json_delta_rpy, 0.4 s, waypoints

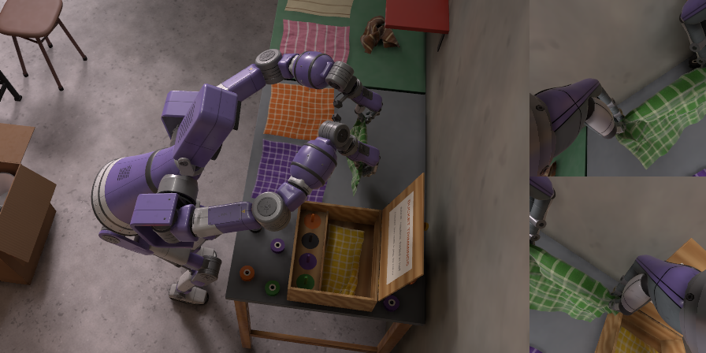R 655 91 1016, 5 0 -100, 100 0 5, 0, tips 15 30 124, 20 43 123, 4 45 125, -13 47 122. L 654 274 1016, 5 1 -100, -100 0 -5, 0, tips 15 -32 124, 21 -46 124, 4 -45 125, -12 -47 122. Base. Camera 481 -859 2583, -7 49 -87, 99 14 -1

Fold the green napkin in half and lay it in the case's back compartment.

{"right": {"position": {"x": -29.2, "y": -13.0, "z": 70.3}, "rotation": {"roll": 0.0, "pitch": -3.8, "yaw": 0.1}, "thumb": {"thumb_x": 0.8, "thumb_y": 8.8, "thumb_z": -2.3}, "index": {"index_x": 0.0, "index_y": -1.7, "index_z": -0.3}, "middle": {"middle_x": 0.3, "middle_y": -1.5, "middle_z": -0.8}, "ring": {"ring_x": 0.0, "ring_y": 0.4, "ring_z": 0.0}}, "left": {"position": {"x": -29.3, "y": -12.4, "z": 68.6}, "rotation": {"roll": -0.2, "pitch": -3.8, "yaw": 0.1}, "thumb": {"thumb_x": 0.2, "thumb_y": -7.3, "thumb_z": -2.0}, "index": {"index_x": -0.7, "index_y": 4.9, "index_z": -1.7}, "middle": {"middle_x": 0.2, "middle_y": 0.6, "middle_z": -1.4}}, "base": {"forward": 0.0, "left": 0.2, "turn_left": 0.0}}
